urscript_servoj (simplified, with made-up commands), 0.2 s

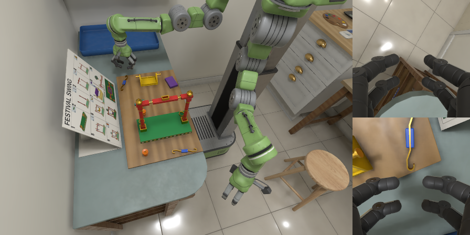R joints -2 11 68 17 40 -118 64, 593 -180 78, 0 0 -100, 92 -38 0, 28, tips 18 -22 131, 18 22 131, -18 22 131, -18 -22 131. L joints 65 -11 48 81 42 -121 -172, 281 625 91, 14 31 -94, 84 47 28, 34, tips 18 25 147, 18 -25 147, -18 -25 146, -18 25 146. Torso joints 707. Base. Camera 579 673 813, -21 -51 -84, -96 27 8
right: servoj([-0.0314, 0.1915, 1.1936, 0.2961, 0.7008, -2.0646, 1.1197])
right: rq_move(198)
right: set_thumb([0.018, -0.022, 0.131])
right: set_index([0.018, 0.022, 0.131])
right: set_middle([-0.018, 0.022, 0.131])
right: set_ring([-0.018, -0.022, 0.131])
left: servoj([1.1351, -0.1907, 0.8454, 1.4077, 0.7296, -2.1196, -3.0047])
left: rq_move(186)
left: set_thumb([0.018, 0.025, 0.147])
left: set_index([0.018, -0.025, 0.147])
left: set_middle([-0.018, -0.025, 0.146])
left: set_ring([-0.018, 0.025, 0.146])
set_torso([0.707])
set_base([0.000, 0.000, 0.0000])

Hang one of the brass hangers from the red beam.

right: servoj([-0.0309, 0.1972, 1.1419, 0.3069, 0.6722, -2.0124, 1.0906])
right: set_middle([-0.018, 0.022, 0.130])
left: rq_move(187)
left: set_ring([-0.018, 0.024, 0.146])
set_base([0.000, 0.000, -0.0002])
